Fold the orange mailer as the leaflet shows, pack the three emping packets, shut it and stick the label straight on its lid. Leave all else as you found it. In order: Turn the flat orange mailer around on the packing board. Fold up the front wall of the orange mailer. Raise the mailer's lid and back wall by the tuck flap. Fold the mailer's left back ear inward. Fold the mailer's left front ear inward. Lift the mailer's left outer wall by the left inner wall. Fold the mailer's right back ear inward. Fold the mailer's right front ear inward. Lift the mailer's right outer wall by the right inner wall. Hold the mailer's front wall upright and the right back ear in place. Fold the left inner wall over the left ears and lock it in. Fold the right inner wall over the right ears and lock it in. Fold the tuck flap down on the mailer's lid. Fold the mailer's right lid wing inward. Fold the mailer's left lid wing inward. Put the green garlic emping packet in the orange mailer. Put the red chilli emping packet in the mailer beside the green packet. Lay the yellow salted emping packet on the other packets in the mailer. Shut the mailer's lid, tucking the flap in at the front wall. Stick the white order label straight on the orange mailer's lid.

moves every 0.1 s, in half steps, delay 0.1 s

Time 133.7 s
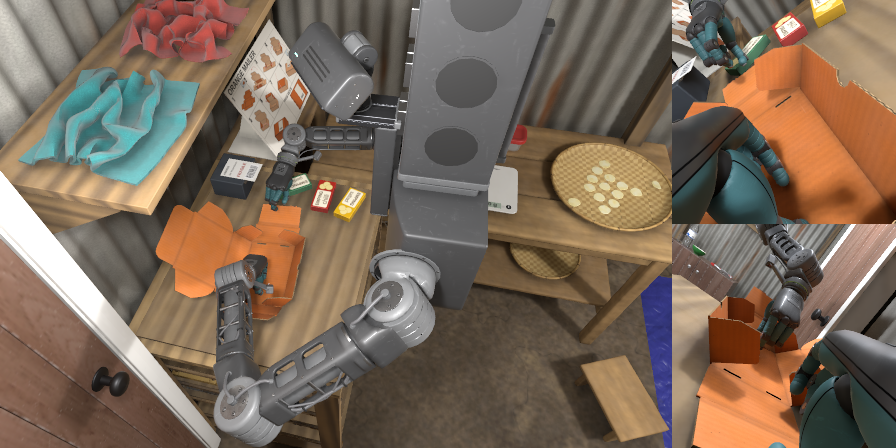C553 R457795485487592463469461413031t516515607i516578607m506544574r490540566e556754526 L447797422500600499486499401022t517481624i516431624m506456573r490459565e462726315

R502530504524502491500
R503510502
Rt501501500
hold
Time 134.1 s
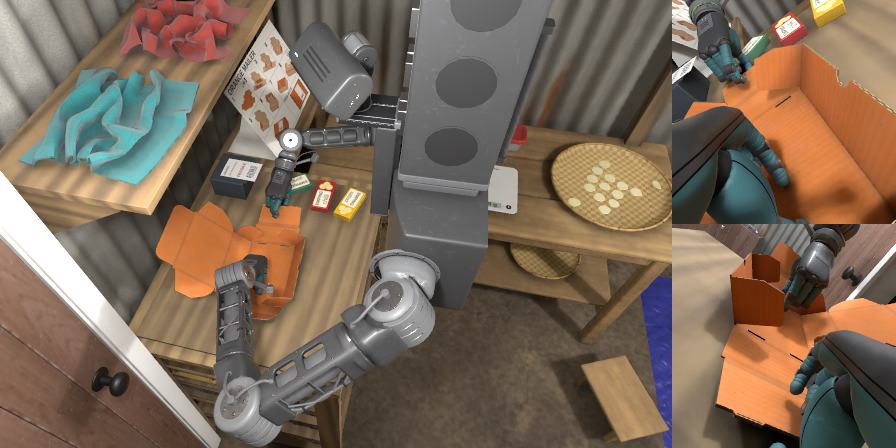C553 R457800487492597477466476409030t515516607i516578607m506544574r490540566e555752527 L447797422500600499486499401022t517481624i516431624m506456573r490459565e462726315

R503502499
R502504497503498499500
R500508493505498499500
R499508486507500497500
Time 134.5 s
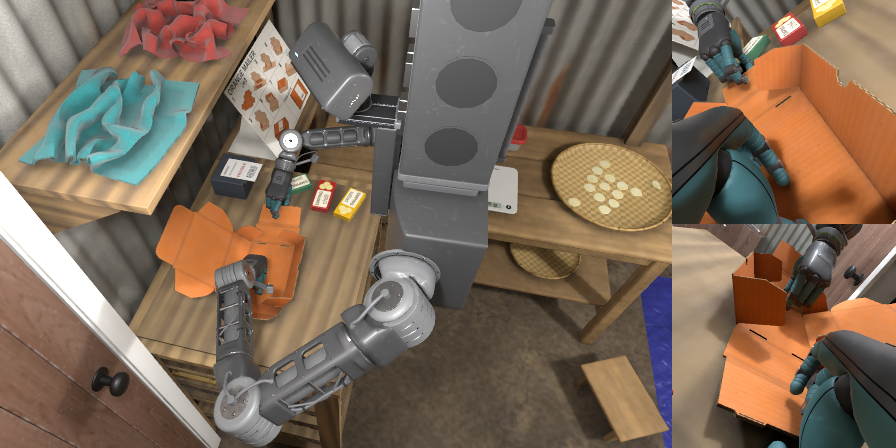C553 R457801486492597479467478408029t516516607i516578607m506544574r490540566e554752527 L447797422500600499486499401022t517481624i516431624m506456573r490459565e462726315

R500506477507500497500
R500500472500494500500
R501496470489490503500
R502486478480486507500t500499499
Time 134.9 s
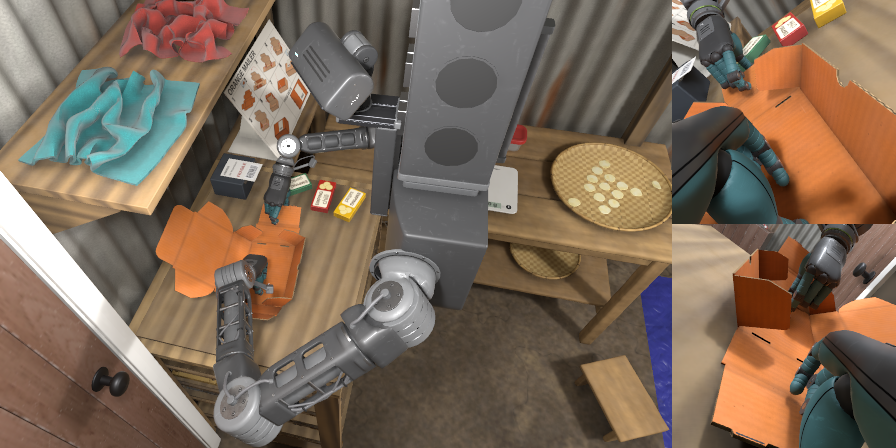C553 R457801481493597478470477407029t516516607i516578607m506544574r490540566e552754525 L447797422500600499486499401022t517481624i516431624m506456573r490459565e462726315

R503476483477486507500
R504464486478486506500
R505456487482486503500t499500500
R503448483485486502500
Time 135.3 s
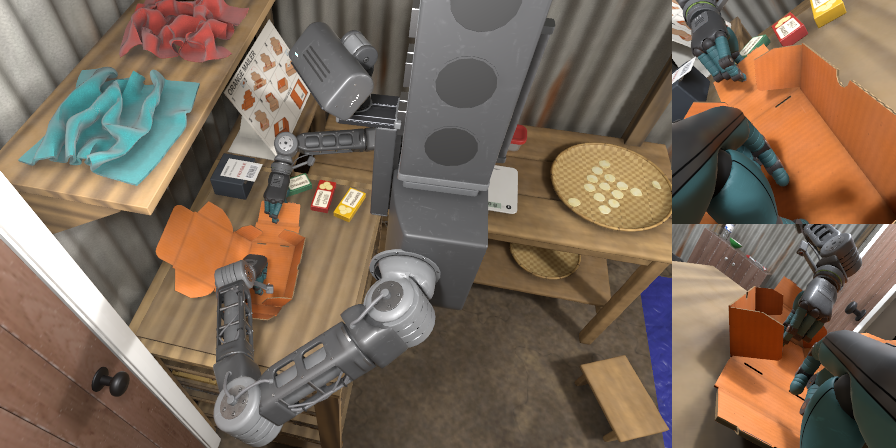C553 R457793477492592463481462410030t516516607i516578607m506544574r490540566e551755524 L447797422500600499486499401022t517481624i516431624m506456573r490459565e462726315

R502442478485486502500e482496503
R500440469489490503500
R498444464
R496452456505500499500
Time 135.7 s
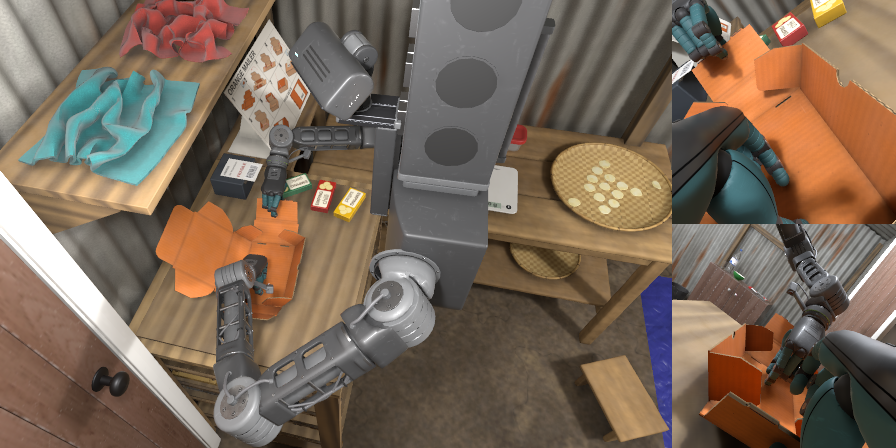C553 R457781470493589455488455412030t516516607i516578607m506544574r490540566e547755524 L447797422500600499486499401022t517481624i516431624m506456573r490459565e462726315

R495462450511500497500
R493474445516500496500
R493482442521502496500
R495490441520500498500
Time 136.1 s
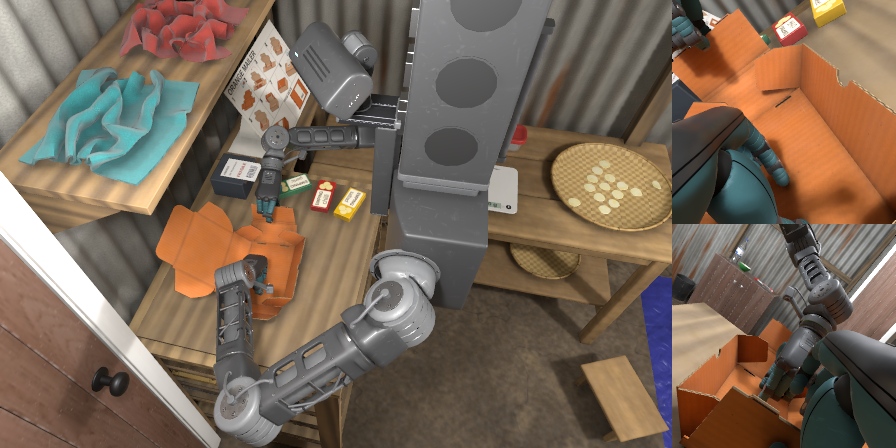C553 R455775459495594466487466407030t516516607i516578607m506544574r490540566e541754524 L447797422500600499486499401022t517481624i516431624m506456573r490459565e462726315

R495496441515500498500
R493504445510500499500
R494508448505500499500
R495510453500500500500
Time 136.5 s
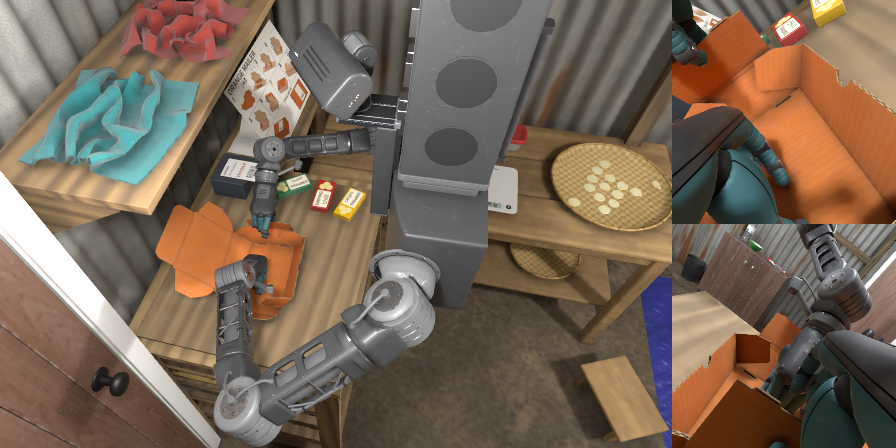C553 R454775448496597474487474404030t515516607i516578607m506544574r490540566e534755520 L447797422500600499486499401022t517481624i516432624m506456573r490459565e462726315

R497512459496500500500
R498512468493500500500
R498510480495500501500t501501499
R505498512502500501500
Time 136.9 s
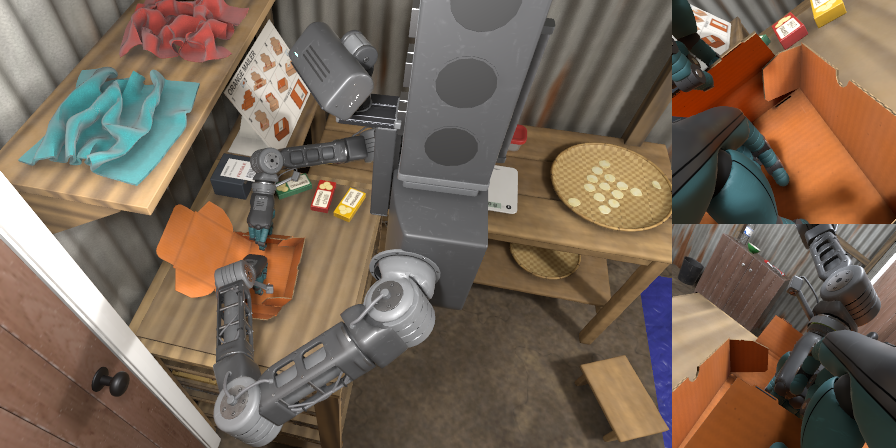C553 R453777441496596471487471405030t516516607i516578607m506544574r490540566e532758517 L447797422500600499486499401022t517481624i516432624m506456573r490459565e462726315

R509486543511500497500
R511482564514500497500
R511484567510500499500
R513486568505500499500t500499500
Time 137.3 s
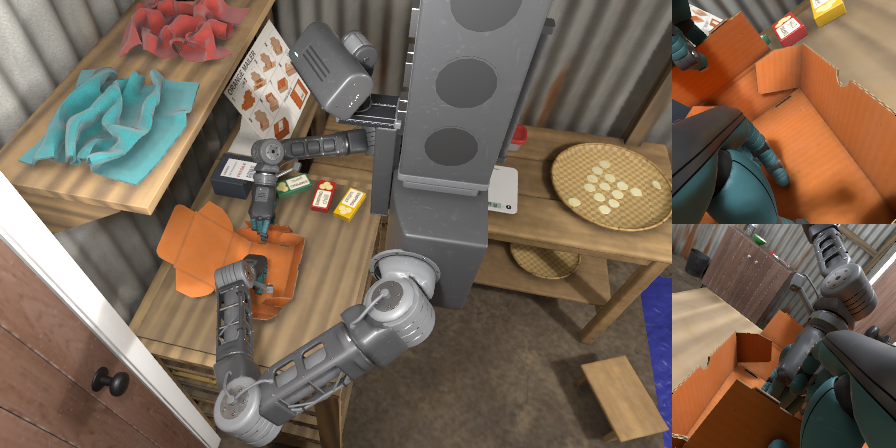C553 R454774451497597478486477404029t516517606i516578607m506544574r490540566e533754521 L447797422500600499486499401022t517481624i516431624m506456573r490459565e462726315

R512484565503500499500
R510480562
R511472556
R510462550505500499500
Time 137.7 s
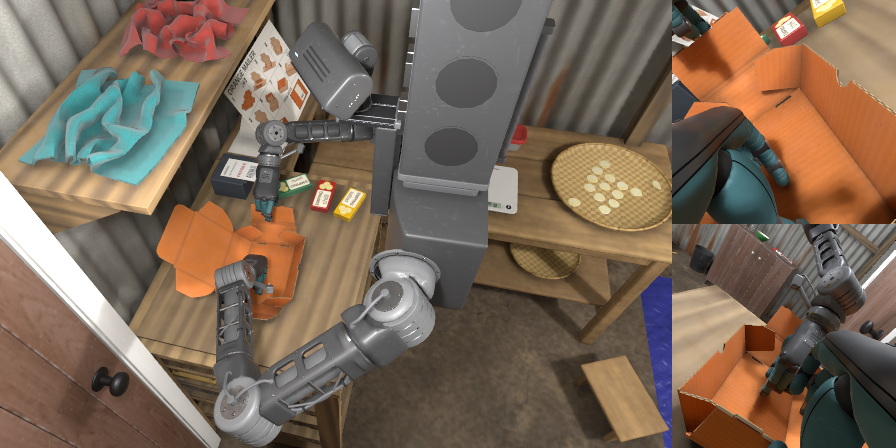C553 R456770464497598479486479403029t516517607i516578607m506544574r490540566e538750528 L447797422500600499486499401022t517481624i516431624m506456573r490459565e462726315

R508456542508500498500
R505470526
hold
hold
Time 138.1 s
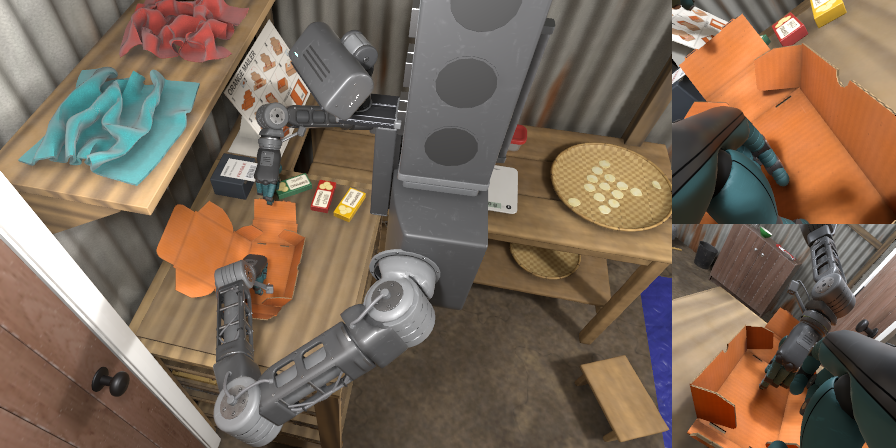C553 R457763471498598483486482403029t516517607i516578607m506544574r490540566e539745532 L447797422500600499486499401022t517481624i516431624m506456573r490459565e462726315

hold
Rt500498501i500502501
Rt501490509i499514506m499503511r500500506
Rt501475513i501533506m498527535r499509529
Rt500462506i504542500m498564538r497547547
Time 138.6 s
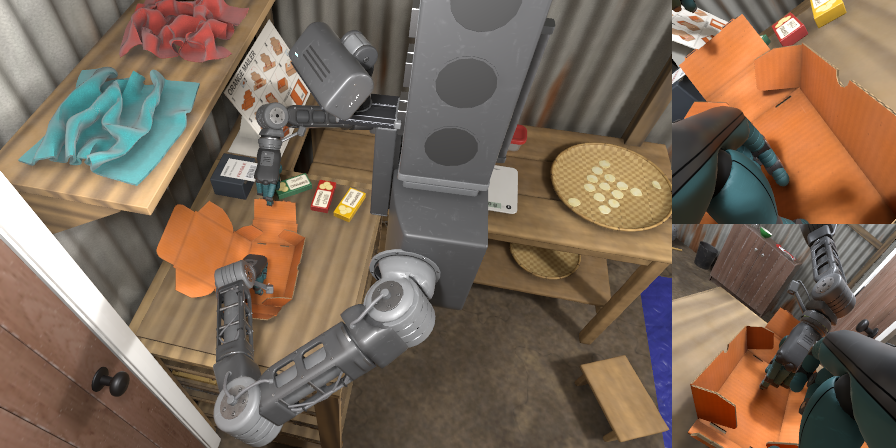C553 R457763471498598483486483403041t517510613i515588612m506545582r490540571e539745532 L447797422500600499486499401022t517481624i516431624m506456573r490459565e462726315

Rt498459491i506534493m499578519r499575535
Rt497473488i504519493m500554499r499573508
Rt499487490i502507496m500524493
Rt500494494m500510495r500517493
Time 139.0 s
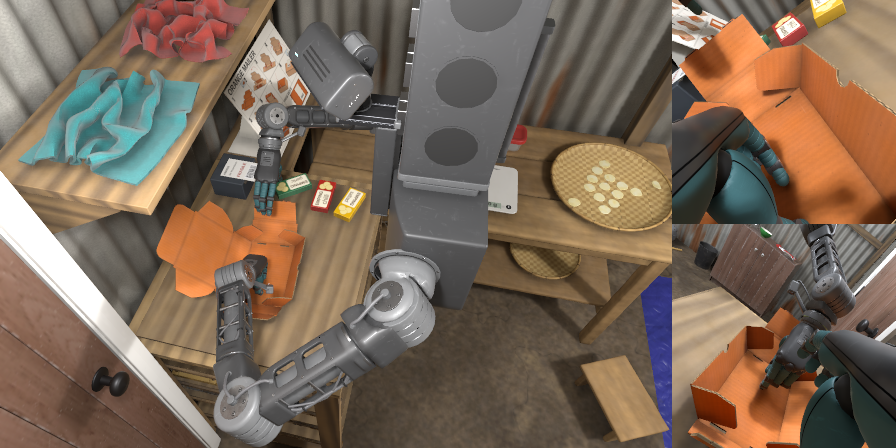C553 R457763471498598483486483403096t515468611i521629608m504623611r488617611e539745532 L447797422500600499486499401022t517481624i516431624m506456573r490459565e462726315

Rt500498497r500509495
R499504497499512497500t500499500i500500501m500502499
R494508490497530493500
R492512482493548489500
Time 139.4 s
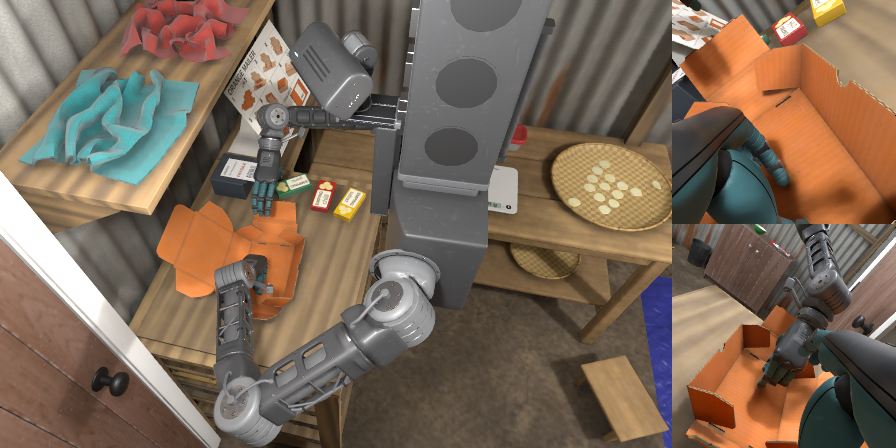C553 R456764470498598482476482405096t515464607i521630608m504630608r488630605e540745532 L447797422500600499486499401022t517481624i516431624m506456573r490459565e462726315

R490514478492560486500
R489514475490566485500t500501500
R489514475490566485500e532520486
R489516475490566485500e527526479
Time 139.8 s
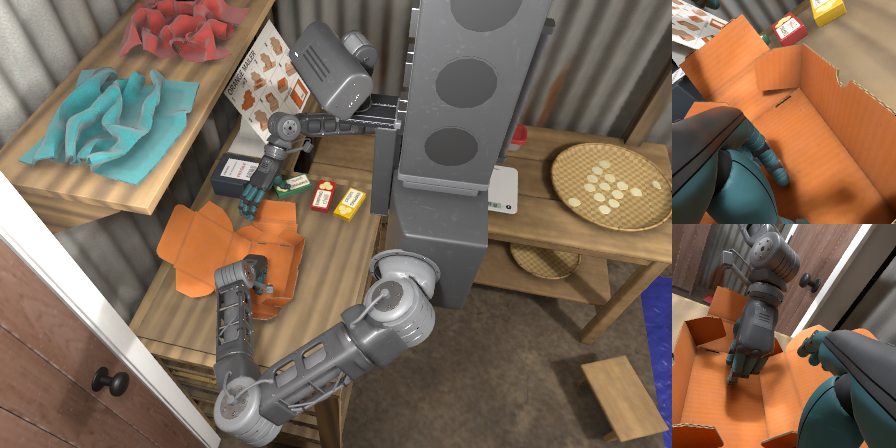C553 R454766465499597476434482427096t515464607i521630608m504630609r488630605e547748531 L447797422500600499486499401022t517481624i516431624m506456573r490459565e462726315

R487516476492568486500e519530472
R489516475492568486500e514536464
R489514475490568485500e507544453
R489516475490566485500e500550442
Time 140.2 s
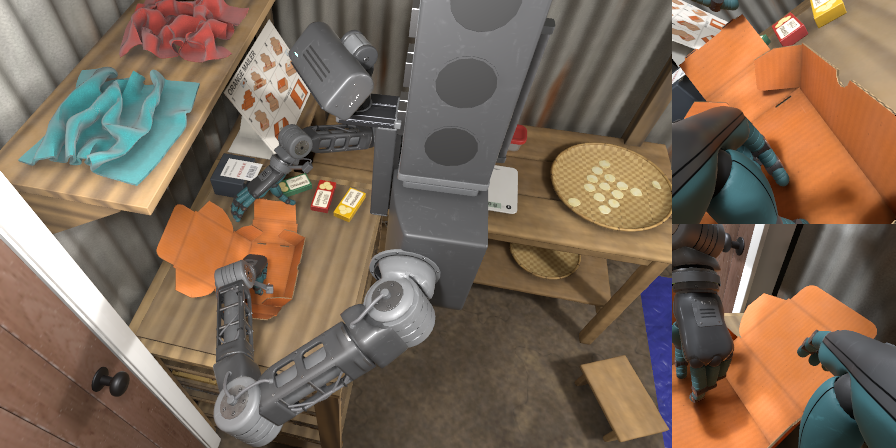C553 R451769460497596471406487468096t515464607i521630608m504630609r488630605e550756523 L447797422500600499486499401022t517481624i516431624m506456573r490459565e462726315

R489516475492566486500e493550430
R489516475493568484500
R489516475491568483500
R489516475491566483500
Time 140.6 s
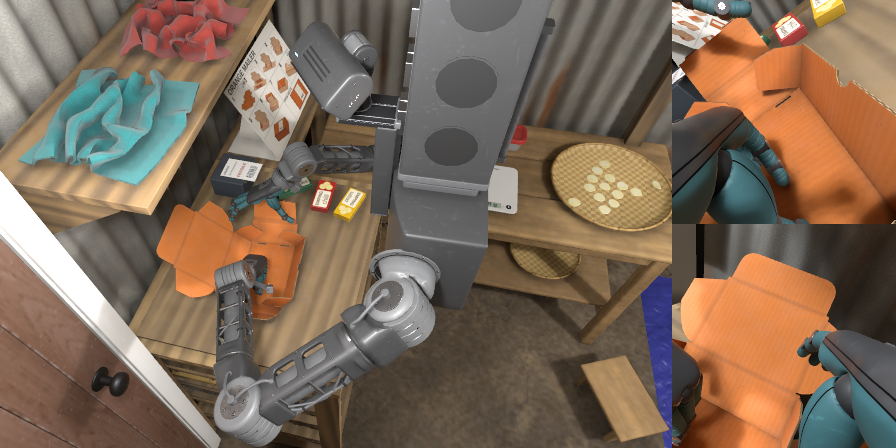C553 R448772454492594467402498517096t515464607i521630608m504630609r488630605e548766508 L447797422500600499486499401022t517481624i516431624m506456573r490459565e462726315

R489516475493566484500
R489514475495564485500
R490514478494558487500
R495510485496540491500
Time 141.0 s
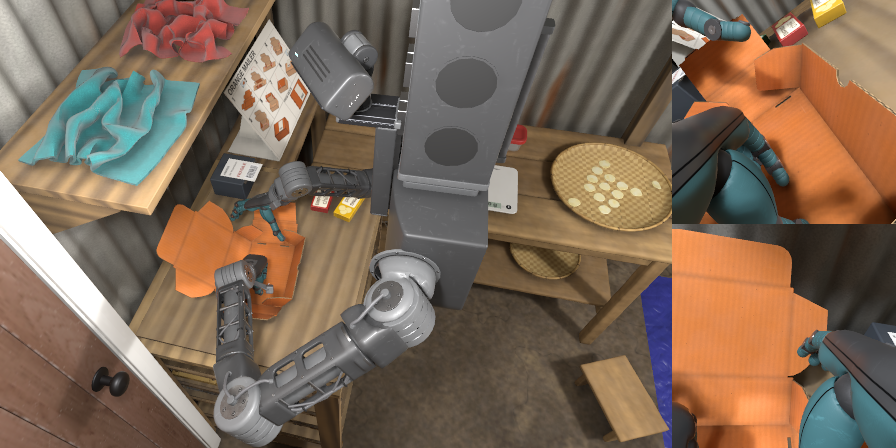C553 R445775449487593466420510559096t515464607i521630608m504630609r488630605e542772490 L447797422500600499486499401022t517481624i516431624m506456573r490459565e462726315

R500506493499518495500
hold
hold
R502520497
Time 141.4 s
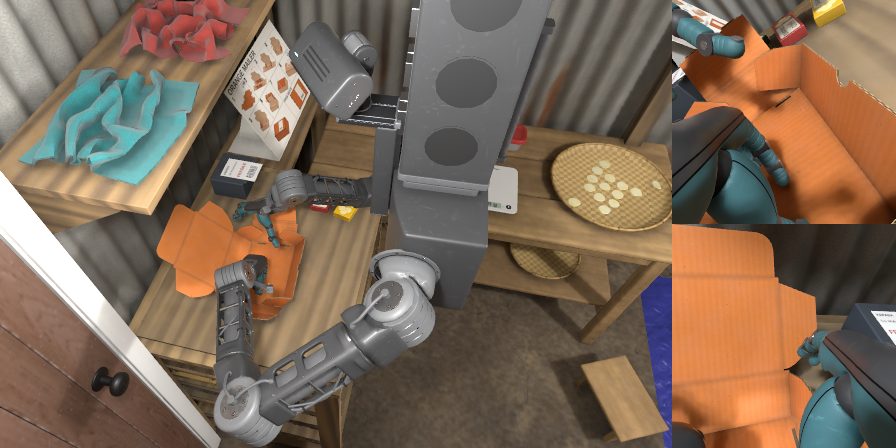C553 R445776448486593467425512565096t515464607i521630608m504630609r488630605e540773486 L447797422500600499486499401022t517481624i516431624m506456573r490459565e462726315

R504536493500500500500
R506544494
R504538498
R504534500
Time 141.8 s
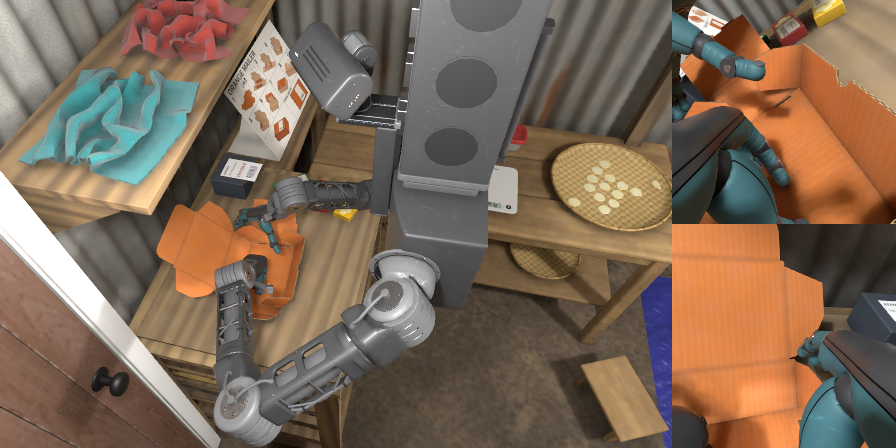C553 R445783447486593467425512565096t515464607i521630608m504630608r488630605e544773486 L447797422500600499486499401022t517481624i516431624m506456573r490459565e462726315

R506526501
R512512500
R518502497i499499500
R525498496
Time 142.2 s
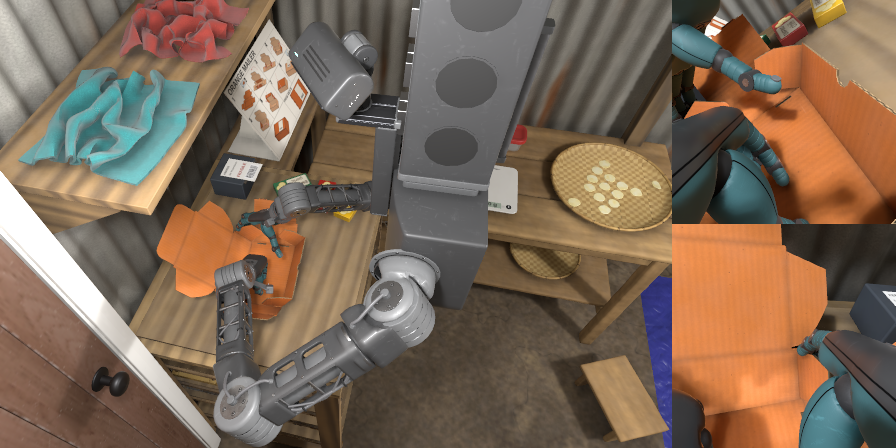C553 R447786447485593467425512565096t515464607i523631607m504630608r488630605e547773487 L447797422500600499486499401022t517481624i516431624m506456573r490459565e462726315

R527498498
R531500500499494497500i498497501
R536504503499488497500i497497501
R541506506498480499500i497496502e536490540
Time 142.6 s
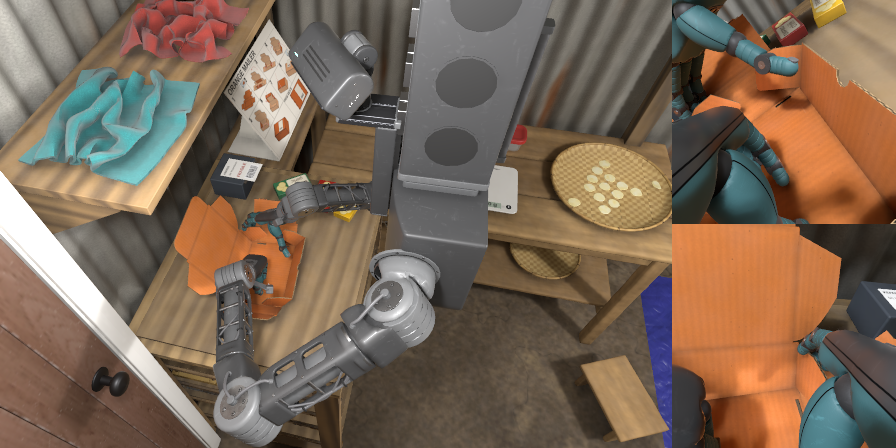C553 R452785447487593466422511562096t515464607i523631605m504630608r488630605e552773489 L447797422500600499486499401022t517481624i516431624m506456573r490459565e462726315

R544508508497474501500e544484552
R544510512495470501500i496494504m501499501e548478561
R542510516496466502500i496494505e548472564
R535514516500466507500i497493505
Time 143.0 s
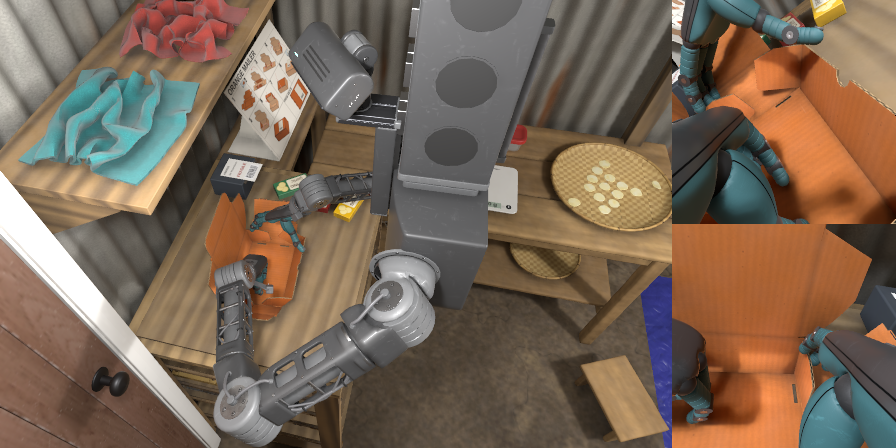C553 R461786449491593463411509544096t515465607i521632605m504630609r488630605e562769501 L447797422500600499486499401022t517481624i516431624m506456573r490459565e462726315

R527518514505470512500i497493505
R517522510510480515500i499493505
R510522506511490516500
R506522501510496515500
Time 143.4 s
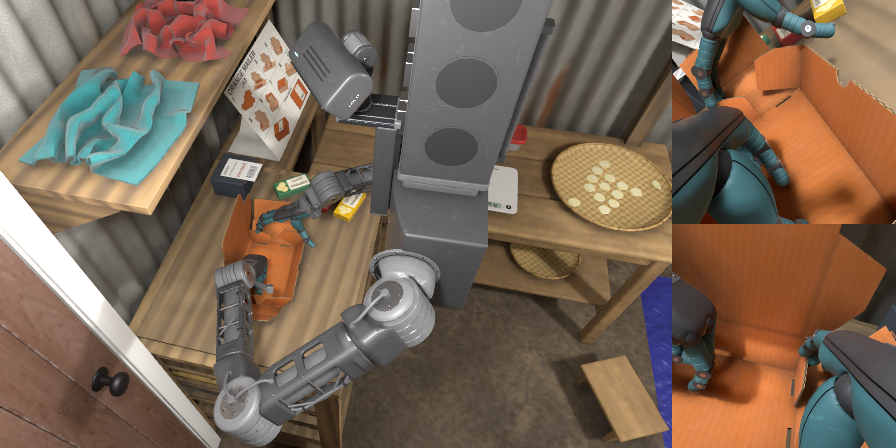C553 R464789451485593468405495530096t515465607i520630607m505630609r488630605e570763509 L447797422500600499486499401022t517481624i516431624m506456573r490459565e462726315

R505520499508500514500
R505516499
R504510500500500500500i500494503
Ri500499501
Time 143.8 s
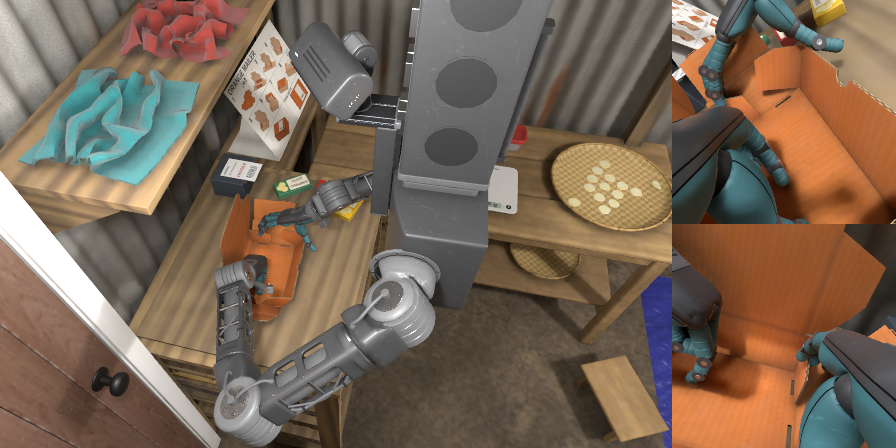C553 R464791451478593471405487530096t515464607i520625611m504630609r488630605e574763508 L447797422500600499486499401022t517481624i516431624m506456573r490459565e462726315

R502500501500500500500i500501499
Ri500502499m500500499
Ri500503498
Ri500503498
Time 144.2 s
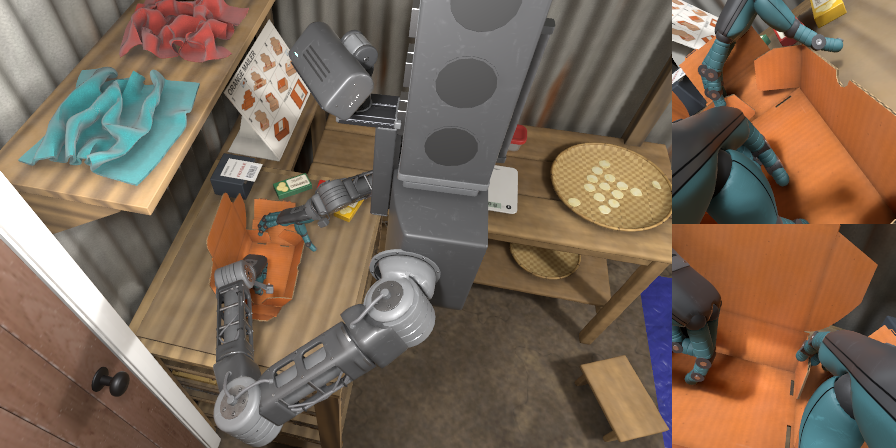C553 R464791451478593471405487530096t515464607i520626610m504630608r488630605e574763508 L447797422500600499486499401022t517481624i516431624m506456573r490459565e462726315

Ri500503498
Ri500502498m500499501
Rt499500500
Ri500501499
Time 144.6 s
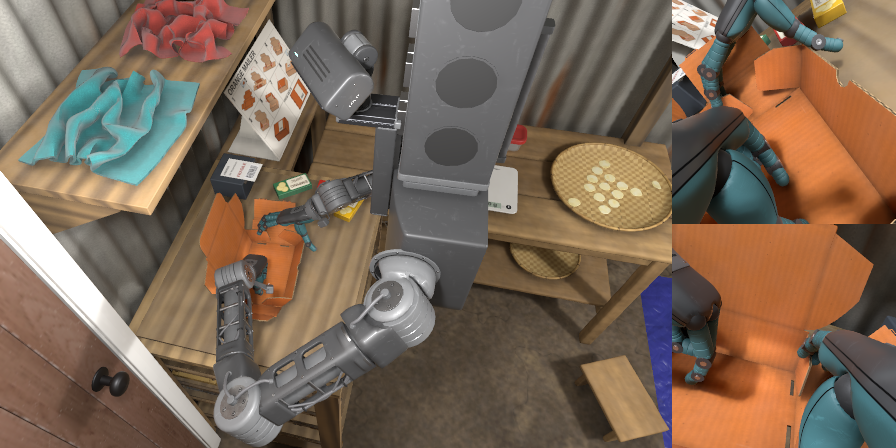C553 R464791451478593471405487530096t515464607i521629607m504630608r488630605e574763508 L447797422500600499486499401022t517481624i516431624m506456573r490459565e462726315

hold
R498500503i500489509m500488510r500489510
R492496505501500503500
R489492507i500488509m501487509r500488509
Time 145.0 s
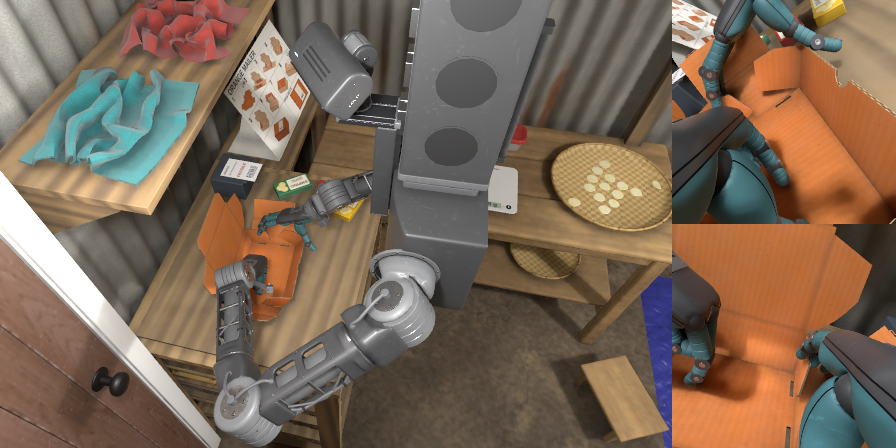C553 R463791452478593471405486530096t515464606i522621614m503622616r488622612e573763509 L447797422500600499486499401022t517481624i516431624m506456573r490459565e462726315

R490492506500500500500i500488508m501487508r500487508
R491492507t500501501i499493505m501494504r500495503
R492492505t500505504i499501499m500501499
R492494505t500506505i499502498m500501498r499500500
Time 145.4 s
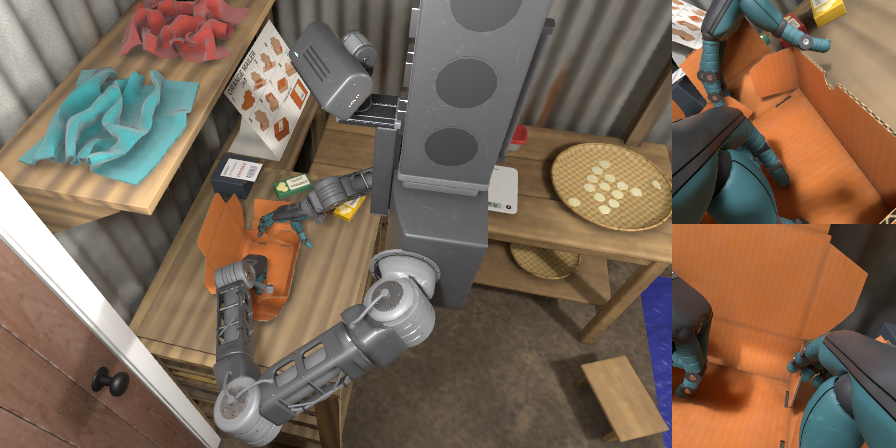C553 R461789453477593471406486530096t515465608i522613620m503614621r488613618e571763509 L447797422500600499486499401022t517481624i516431624m506456573r490459565e462726315

R492494505t500508507i499499500m501499500r500497502
R492496505
R492496505t500504503
R495498504t500504502i500497501m500497501r500497501
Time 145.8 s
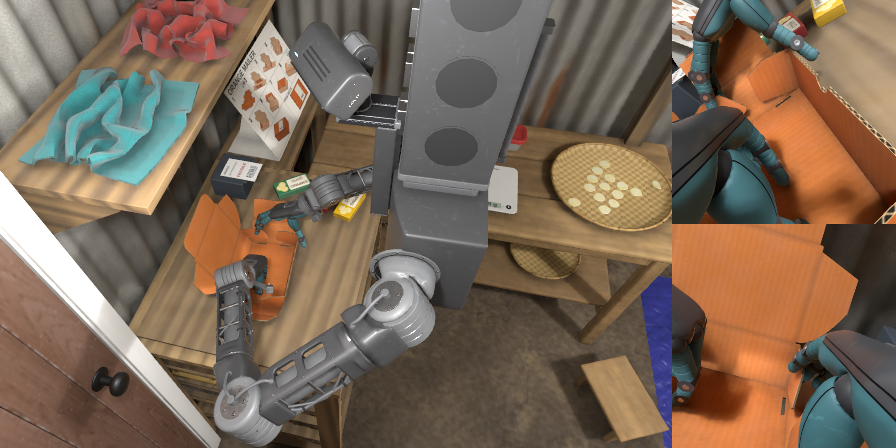C553 R459788454478593471405486530096t515473614i521612620m504613621r488611620e569763509 L447797422500600499486499401022t517481624i516431624m506456573r490459565e462726315

R496500502t500505502i500496502m500497502r500496502
Rm500497502
Rt499504502i499497502m501497502r500497501
Rt499504502i499497502m501497502r500497500
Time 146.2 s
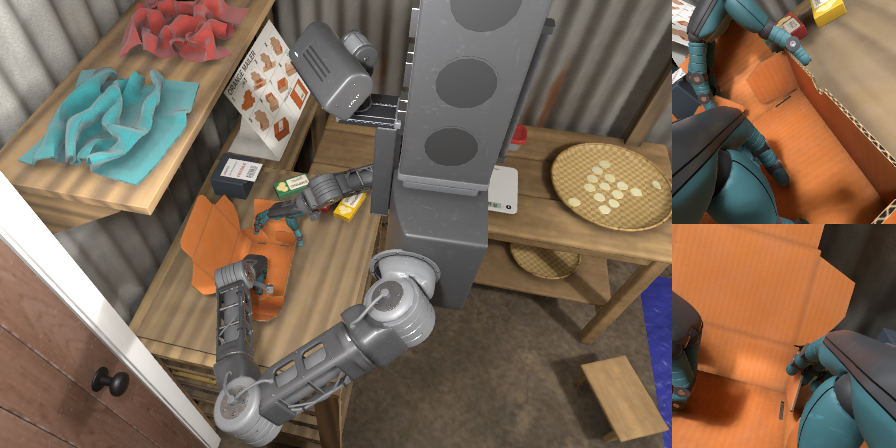C553 R458787454477593471406486530096t516477616i522609622m503610623r488607622e568764509 L447797422500600499486499401022t517481624i516431624m506456573r490459565e462726315

Rm501496502
Rt500504501i499496501m500496501r500498500
Rt500504502i500496501m500496501r500498500
R503502499i500497501r500498500
